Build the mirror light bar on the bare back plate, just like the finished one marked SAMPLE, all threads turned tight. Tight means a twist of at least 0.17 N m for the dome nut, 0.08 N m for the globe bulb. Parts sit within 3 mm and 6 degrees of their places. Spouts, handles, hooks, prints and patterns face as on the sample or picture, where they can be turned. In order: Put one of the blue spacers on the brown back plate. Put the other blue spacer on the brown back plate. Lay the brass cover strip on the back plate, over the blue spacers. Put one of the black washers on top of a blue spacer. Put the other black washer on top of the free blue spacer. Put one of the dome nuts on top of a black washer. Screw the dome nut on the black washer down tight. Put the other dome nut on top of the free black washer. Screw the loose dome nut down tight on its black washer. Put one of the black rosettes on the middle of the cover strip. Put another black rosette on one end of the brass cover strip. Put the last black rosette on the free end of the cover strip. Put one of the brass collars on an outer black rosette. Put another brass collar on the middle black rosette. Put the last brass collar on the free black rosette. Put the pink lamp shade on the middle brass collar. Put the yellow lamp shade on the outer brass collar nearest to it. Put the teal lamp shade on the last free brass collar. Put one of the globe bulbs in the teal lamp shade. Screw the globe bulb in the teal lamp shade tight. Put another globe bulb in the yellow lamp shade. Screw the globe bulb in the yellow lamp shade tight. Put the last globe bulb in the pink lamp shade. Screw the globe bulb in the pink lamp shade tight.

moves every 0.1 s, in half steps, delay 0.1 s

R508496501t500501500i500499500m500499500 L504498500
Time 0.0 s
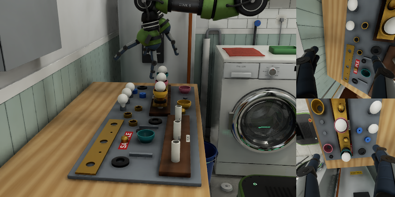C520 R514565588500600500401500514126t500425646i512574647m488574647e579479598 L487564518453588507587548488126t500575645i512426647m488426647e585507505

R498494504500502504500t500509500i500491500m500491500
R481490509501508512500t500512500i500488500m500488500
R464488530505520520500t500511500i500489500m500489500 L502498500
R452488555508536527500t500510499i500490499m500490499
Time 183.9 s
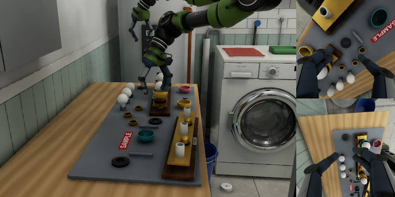C520 R492553618500600501600500490033t500475645i512525647m488524647e577498561 L506584507500600500415500447062t500540645i512461647m488461647e573501452

R502554498e498546502 L502554498e496544506
R502556498e498548502 L502558498e496546506
R502552496e498548502 L500554498e496546506
R502546496e498548502 L502546498e498546502
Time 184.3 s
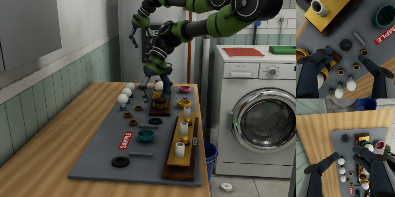C520 R492562618500600501600500490033t500475645i512525647m488524647e577506561 L506593507500600500415500447062t500540645i512461647m488461647e572509453

R502544496e498546502 L502544498e498546502
R500538498e496546502 L502540498e500548500
R500526498e496542502 L502528498e500544498
hold
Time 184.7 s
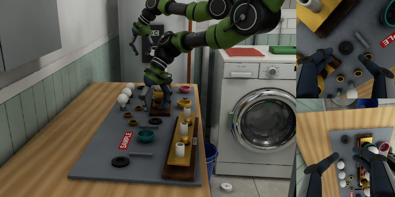C520 R492571617500600501600500490033t500475645i512525647m488524647e577515560 L506602507500600500415500447062t500540645i512461647m488461647e572518453

hold
hold
hold
hold
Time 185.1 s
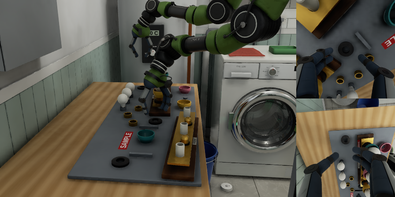C520 R492572618500600501600500490033t500475645i512525647m488524647e577518561 L506603507500600500415500447062t500540645i512461647m488461647e573521452

L500510496
L500522496
R502498498 L500532496
L500536498500502500500
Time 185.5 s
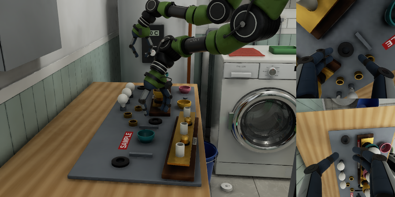C520 R492573618500600501600500490033t500475645i512525647m488524647e577518561 L506605507500600500415500447062t500540645i512461647m488461647e572521453

L502532498
L502526498
L502514498
hold
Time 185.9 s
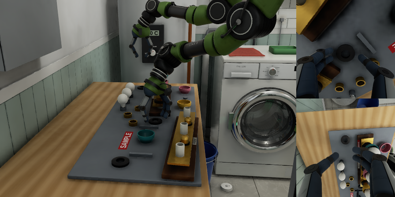C520 R492573618500600501600500490033t500475645i512525647m488524647e577518561 L506611507500600500415500448062t500540645i512461647m488461647e570520455

hold
hold
hold
Rt500495500i500504500m500505500 Lt500496500i500504500m500504500
Rt500487500i500512500m500513500 Lt500488500i500512500m500512500
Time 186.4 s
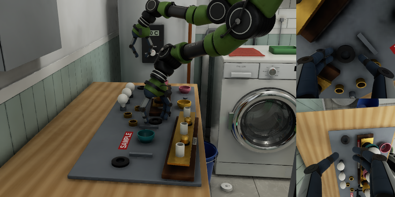C520 R492573618500600501600500490033t500475645i512525647m488524647e577518561 L506612507500600500415500448062t500540645i512461647m488461647e570519455

Rt500486500i500514500m500514500 Lt500488500i500512500m500512500
Lt500488500i500512500m500512500
Lt500498500i500502500m500502500
Lt500496499i500503499m500504499
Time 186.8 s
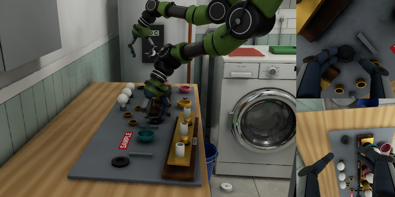C520 R492573618500600501600500490059t500461645i512538647m488537647e577518561 L506612507500600500415500448038t500528645i512473647m488473647e570519455

R502500498 Lt500494498i500505498m500506498
R502512498 Li500505499
R502528498 L502496496t500494499i500505499
R502550498 L505486488m500505499
R500568496 L509474479t500494499i500505499
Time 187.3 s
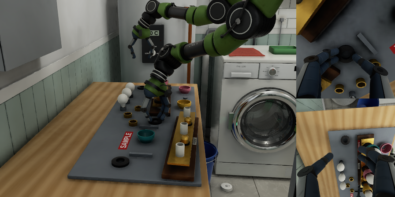C520 R492575618500600501600500490061t500460645i512539647m488538647e577518561 L506612507500600500415500448033t500525644i512476646m488475646e570519455

R500586496 L519460461t500493498i500506499m500506499
R502596496500502502500 L528452442t500492498m500507499
R502592498 L537444422
R502580498 L542438411t500491497i500507498m500508498
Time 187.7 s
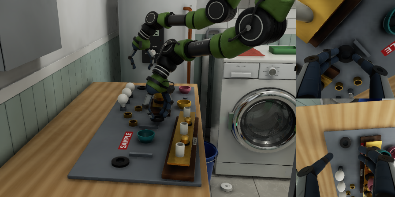C520 R492590617500600500600500490061t500460645i512539647m488538647e576517562 L508606501500600500415500448032t500525645i512476646m488475646e577524447

R502560498500500500500 L545436405
R502540498 L545434405
R502522498 L545434405
L545436405
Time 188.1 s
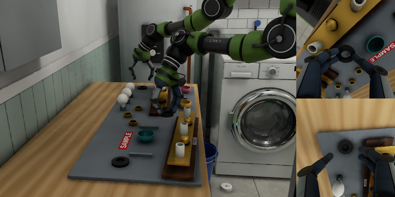C520 R492602617500600500599500490061t500460645i512539647m488539647e572514565 L516595485500600500415500448032t500525645i512476646m488475647e589528431

L545438405498502500500
L544448407
L535484422
L526522444
